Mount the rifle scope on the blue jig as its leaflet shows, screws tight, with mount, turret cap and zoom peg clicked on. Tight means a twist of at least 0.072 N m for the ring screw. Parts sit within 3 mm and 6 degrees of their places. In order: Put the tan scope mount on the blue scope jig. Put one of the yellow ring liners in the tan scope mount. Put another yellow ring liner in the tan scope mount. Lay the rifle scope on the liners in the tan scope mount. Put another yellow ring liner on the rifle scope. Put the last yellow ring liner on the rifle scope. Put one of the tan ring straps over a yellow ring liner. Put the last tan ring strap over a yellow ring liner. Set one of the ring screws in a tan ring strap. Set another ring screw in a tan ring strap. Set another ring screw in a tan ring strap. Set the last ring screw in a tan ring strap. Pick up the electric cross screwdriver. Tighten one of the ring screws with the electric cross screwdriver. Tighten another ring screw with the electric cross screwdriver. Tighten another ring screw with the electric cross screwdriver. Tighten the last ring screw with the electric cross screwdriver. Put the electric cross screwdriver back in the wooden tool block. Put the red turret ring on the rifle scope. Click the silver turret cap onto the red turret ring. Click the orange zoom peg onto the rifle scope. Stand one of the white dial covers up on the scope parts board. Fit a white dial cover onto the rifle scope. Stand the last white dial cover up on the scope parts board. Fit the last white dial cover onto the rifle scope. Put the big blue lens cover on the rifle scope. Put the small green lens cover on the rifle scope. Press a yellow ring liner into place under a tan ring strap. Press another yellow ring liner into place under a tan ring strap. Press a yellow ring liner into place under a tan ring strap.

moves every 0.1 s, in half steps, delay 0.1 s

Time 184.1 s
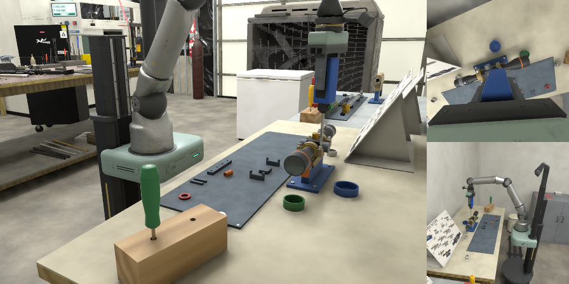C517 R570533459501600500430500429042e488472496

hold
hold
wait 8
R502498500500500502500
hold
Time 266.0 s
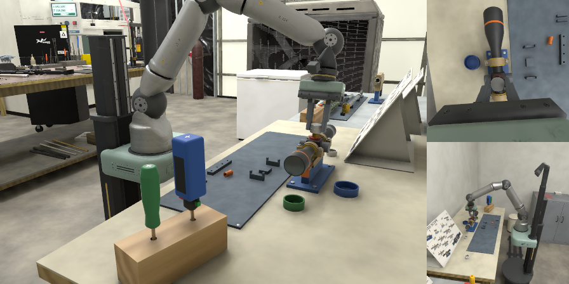C517 R571564472487597478414500551028e499473511

R498518500
R500516498
R500514498
R498514498
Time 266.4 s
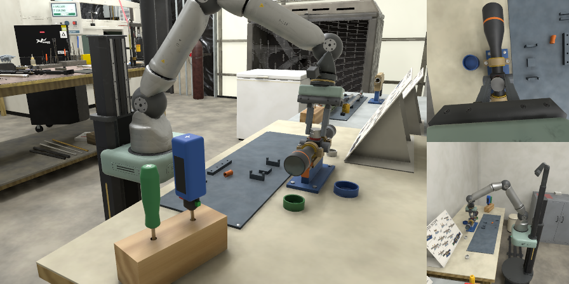C517 R571567472487597477414500551028e500474511

hold
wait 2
R500508500
R500502500502500502510
R500500500502500500506
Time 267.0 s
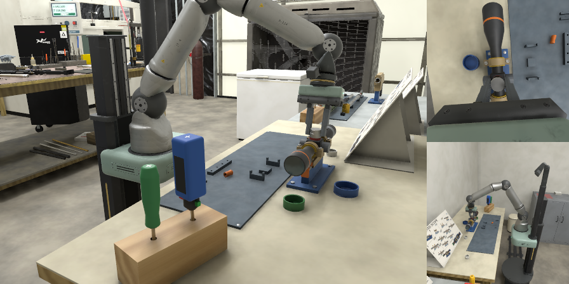C517 R571567472487597477414500551028e500474511

R500500500500500500500
hold
R500498502
R502488502
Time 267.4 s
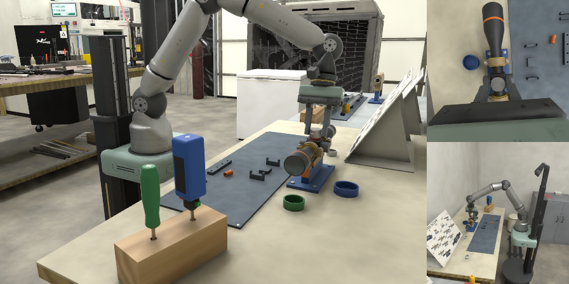C517 R571567472487597478414500551034e500474511

R504476504
R505464509
R503458510
R493470507500502500500
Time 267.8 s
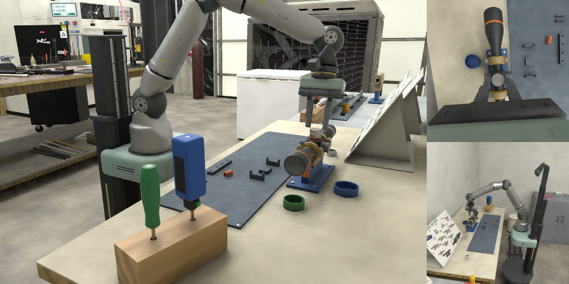C517 R572561473487597478414500551034e498473512

R478484504
R450494499500506502500
R424500499498510502500
R406514497498512502500
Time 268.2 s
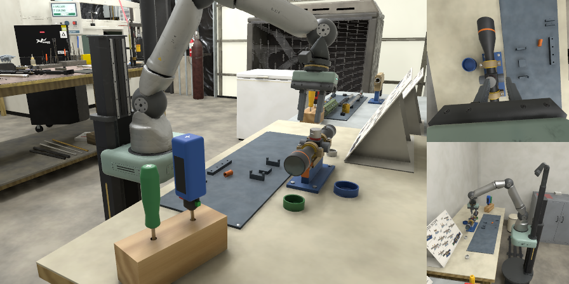C517 R564558474485596478416500554034e493470513

R396530497498514504490
R394544496498514504500
R394550496498514502500
R396554497496514502500
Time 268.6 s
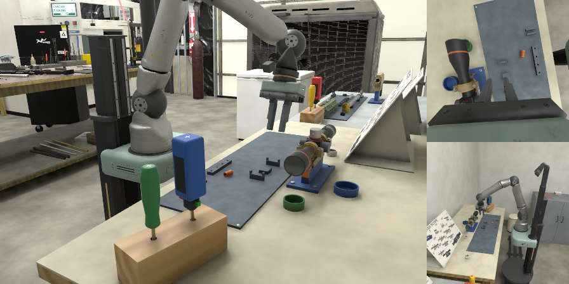C517 R541565474482596477421500562024e481464517

R398554497496512504500
R404550497498512504500
R412546498498512502500
R434534498498508502500
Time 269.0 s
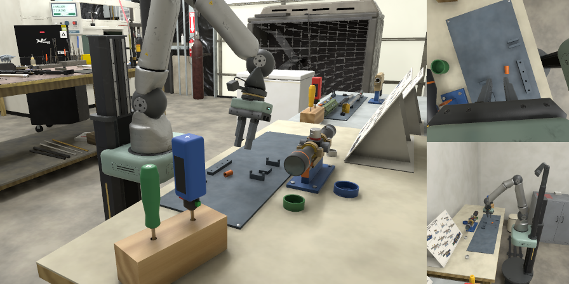C517 R519577473478595477428500569024e473461518

R458522500500504502500
R482510500
R494502499500502500500
hold
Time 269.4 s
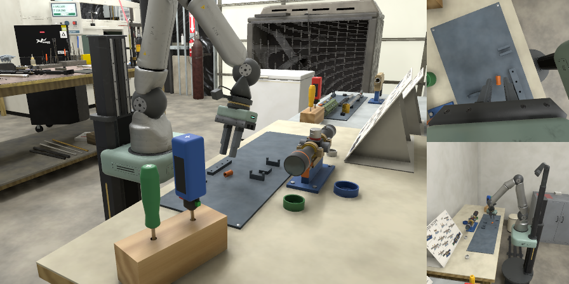C517 R511581473477595477430500571024e471460519

hold
R504510502
R507524507
R507540507
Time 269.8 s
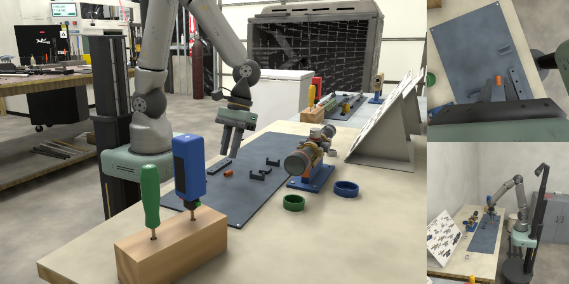C517 R512582473477595477430500572024e471461518

R506550505
R502550500
R496542498
R496526498
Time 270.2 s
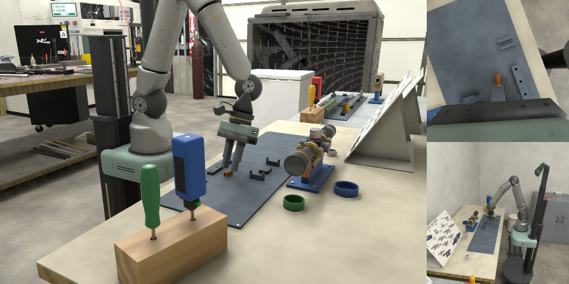C517 R512592474476594477430500572024e480463515

R498514498
hold
hold
hold
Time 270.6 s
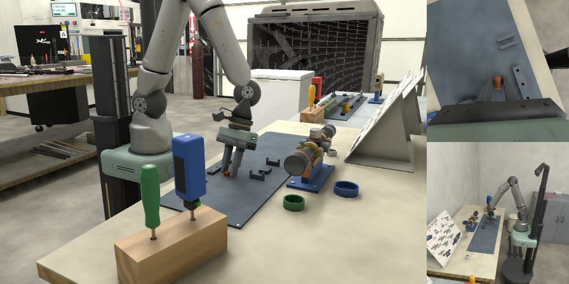C517 R512595474476595477430500572024e483465514

R500500500500498500475
hold
hold
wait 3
R500482500
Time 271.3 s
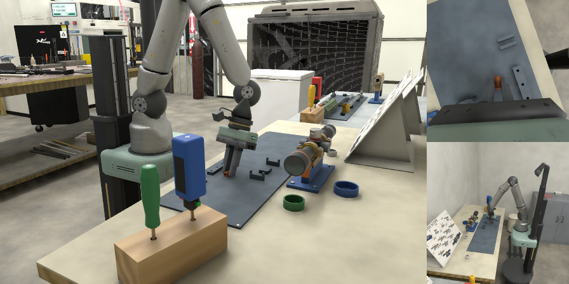C517 R512595474477595477430500571014e483465514

R500466500
R504468500500494502500
R514480503499482506500
R529480509499462512500
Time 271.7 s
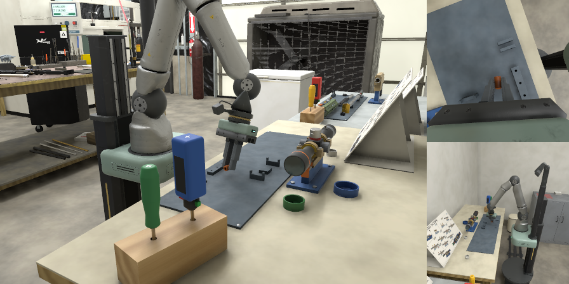C517 R512590474477594477428500570014e479463516

R539474512498446520500
R549474514498434524500
R553476517499428528500
R555474517499426532500
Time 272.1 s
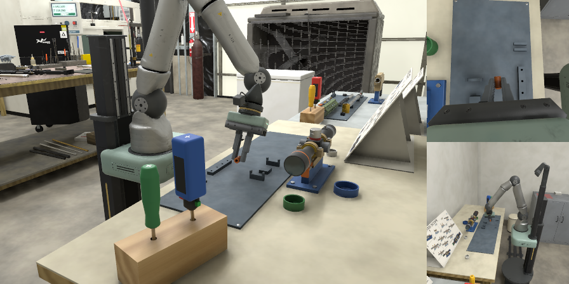C517 R520585476475591467408489538014e480463518

R555476517499428536500e526510500
R555476517501432538500
R555474515500432540500
R555474517500432542500
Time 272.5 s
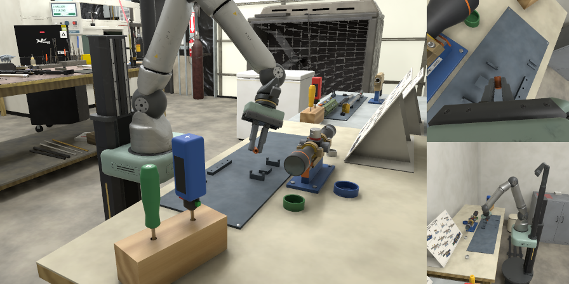C517 R533579480474584453408463486014e486465519

R555476517500434544500
R557476517500438548500
R555474517499438550500
R555474517501440552500
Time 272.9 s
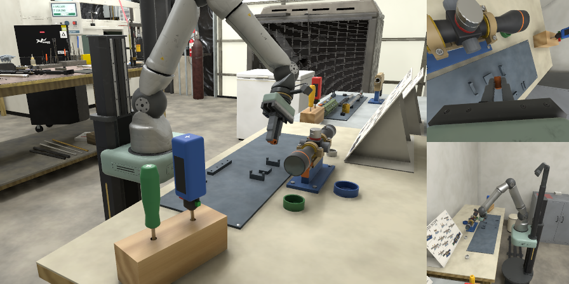C517 R545574483474575440443437446014e493469520

R555474517501442556500
R557474517499444558500
R554474519499446558500
R555476517501450560500
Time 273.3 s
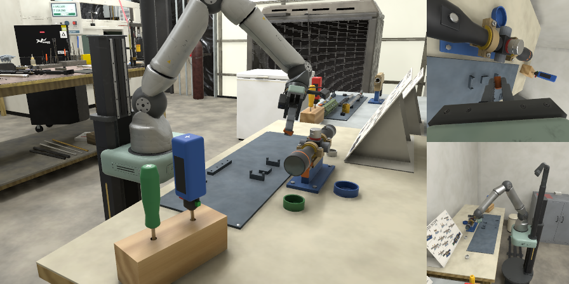C517 R557568487473565428501426433014e502474521

R555478517500452564500
R554480519500454566500
R554482519500456566500
R557482517500458568500
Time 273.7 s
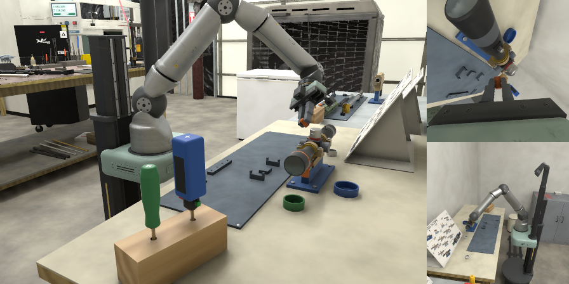C517 R569562491473553419558442443014e512481523

R555486517500462568500
R549494516500468564500
R543504514499472556500
R529510509499480538500
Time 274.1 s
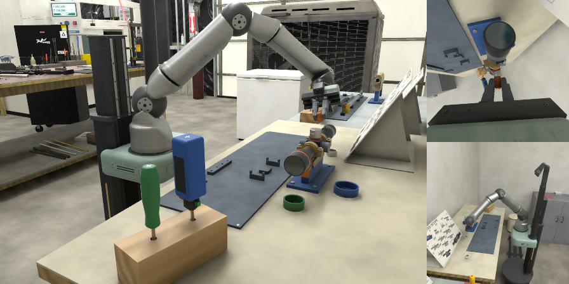C517 R581560495473540412592482464014e521491526

R516514505500490520500
R506510503499496508500
Re505506494
hold
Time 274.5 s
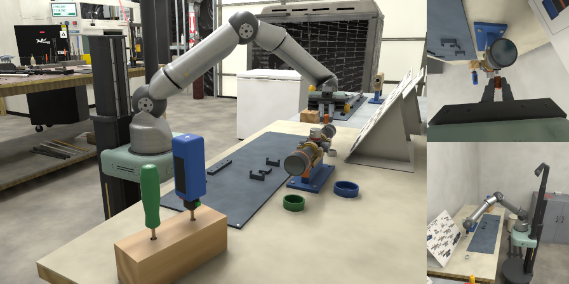C517 R585562496475534409596500473014e526496528

hold
R498500498502500500500
R498502498
R500506498502500498500
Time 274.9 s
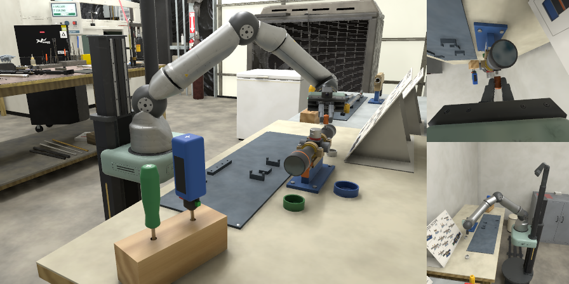C517 R585562496475534409596500473014e526496527

R500510500
R500514498
R500516498
R498516496
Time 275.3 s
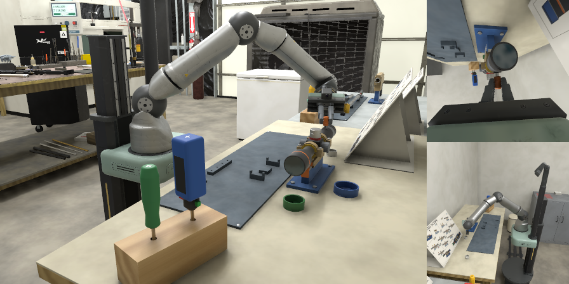C517 R585564496475535410596500474014e526496527

R498516496
hold
hold
hold
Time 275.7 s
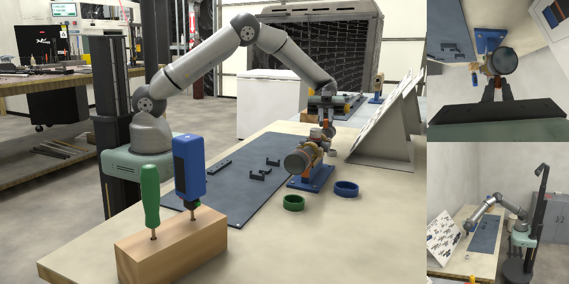C517 R585565496475535410596500474014e527497527

R498502498
R500500498500500500510
R500500500500500500507
hold
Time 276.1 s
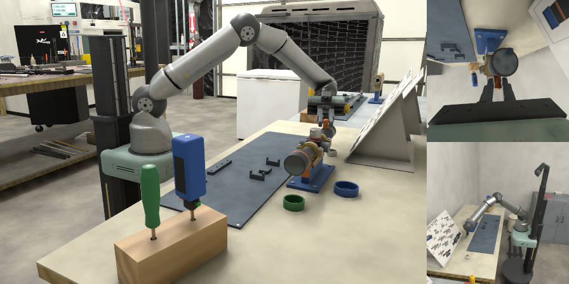C517 R585565496475535410596500474024e526497527

hold
hold
R503496508
R504492518
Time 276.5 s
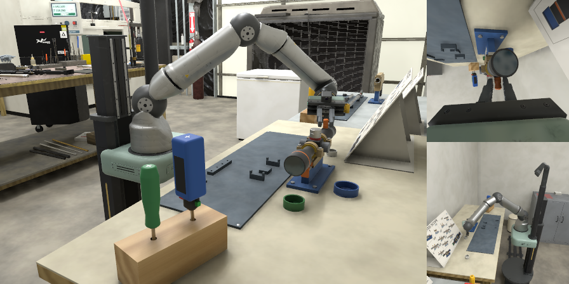C517 R585565497475535410596500474021e526497527

R507490529e502502522
R509488533e501502534
R509490535502498500500e499500530
R510492539506494503500
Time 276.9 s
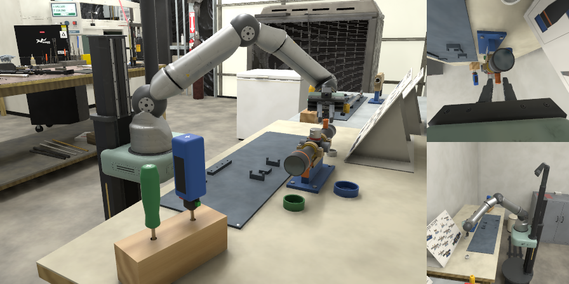C517 R587563503476535410597500474021e527497531

R514500564514488503500
R520510590520482504500
R524522611522476502500
R525534619524474504512
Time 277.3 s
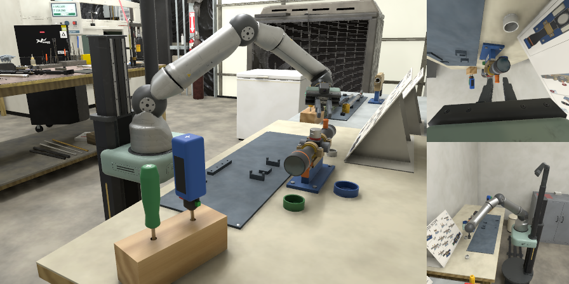C517 R591564519484545412599504485021e526497537

R527538621524470504500
R527540621522468502523
R525538623520468500500e507520535
R527538623520466500500
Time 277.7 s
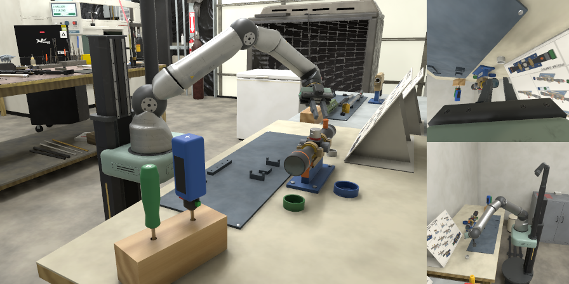C517 R597572546503559419599507508038e527500546

R529538621518466500500
R527538621514466499500
R527536617512466497500
R524530609511468495500
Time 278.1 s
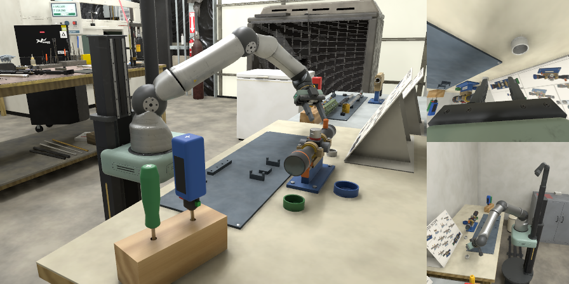C517 R603581573522568430594505534044e528506555

R519524582506474497500
R513516551504482496500
R508506523
R501500508
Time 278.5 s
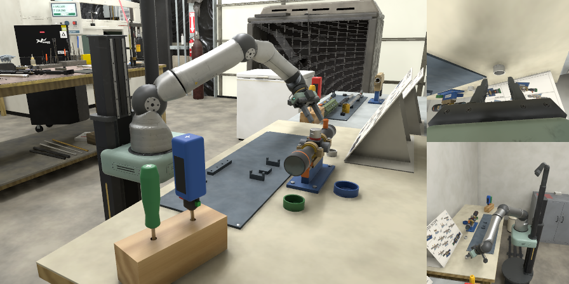C517 R607585588535571438587500549044e528511563

hold
hold
R503508494
R507520491
R512532483
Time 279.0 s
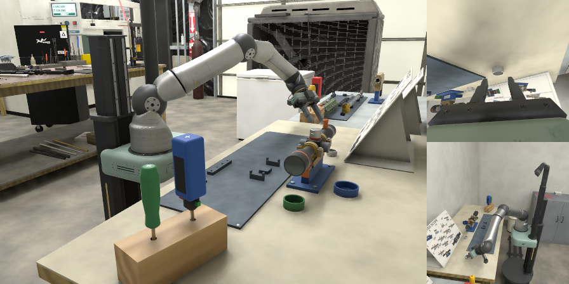C517 R607586588535571439587500549044e528512563

R514538477
R514536475e515520487
R514528479e513518487
R509518485
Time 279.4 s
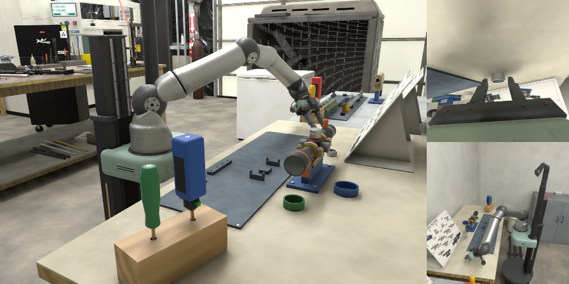C517 R609592585535571438587500549044e531515562

R505510492
hold
hold
hold
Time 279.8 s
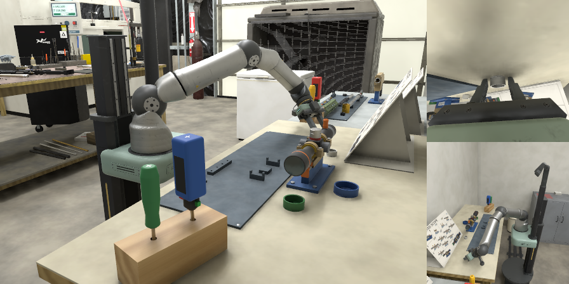C517 R611596582535571438587500549044e532517561

R500498500498500500460
R500500500498500500460
R500500500500500500460
hold
